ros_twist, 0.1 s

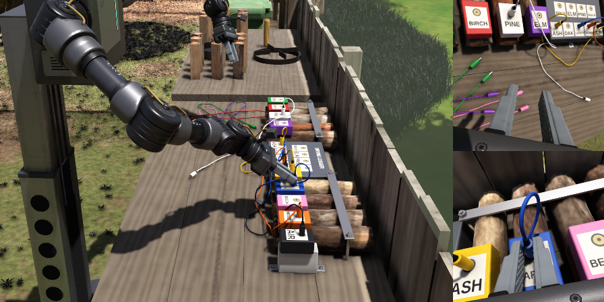R 676 -217 975, 81 3 -58, 3 -100 0, 13. L 477 401 1145, 33 -41 -85, -32 -89 31, 27. Base. Camera 589 -1634 1701, -6 91 -42, 100 7 0

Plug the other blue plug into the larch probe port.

right_twist: {linear: {x: 0.000, y: 0.000, z: 0.000}, angular: {x: 0.00, y: 0.00, z: 0.00}}
right_gripper: {position: 0.000}
left_twist: {linear: {x: 0.009, y: 0.009, z: -0.018}, angular: {x: -0.05, y: 0.08, z: 0.17}}
left_gripper: {position: 0.027}
cmd_vel: {linear: {x: 0.000, y: 0.000}, angular: {z: 0.00}}
